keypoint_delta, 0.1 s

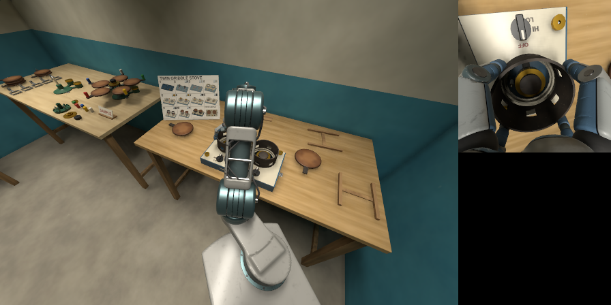R 3 591 652, -17 98 12, -18 -15 97, 137, tips 0 -78 158, 78 0 158, 0 78 158, -78 0 158. Base. Head -19 48. Camera 717, 0 74 67, 100 0 0

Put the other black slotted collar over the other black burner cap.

R498502501501497512503504483t500518502i472498501m500473502r528499501 B500500500 E500500
